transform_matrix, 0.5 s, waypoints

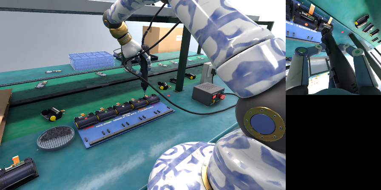R 591 -174 187, -21 -51 -84, 6 -86 50, 36, tips 0 -31 146, 20 12 149, -22 10 149. Base. Camera 41 283 399, 69 -57 -44, -63 -78 3
matrix: 0.976 0.064 -0.210 0.591 -0.052 -0.861 -0.505 -0.174 -0.213 0.504 -0.837 0.187; gripper: 0.036; thumb: 0.000 -0.031 0.146; index: 0.020 0.012 0.149; middle: -0.022 0.010 0.149
base: 0.000 0.000 0.000

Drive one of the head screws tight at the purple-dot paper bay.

matrix: 0.976 0.041 -0.213 0.510 -0.074 -0.859 -0.506 -0.197 -0.204 0.510 -0.836 0.204; gripper: 0.021; thumb: 0.000 -0.021 0.144; index: 0.001 0.001 0.139; middle: -0.002 0.001 0.139
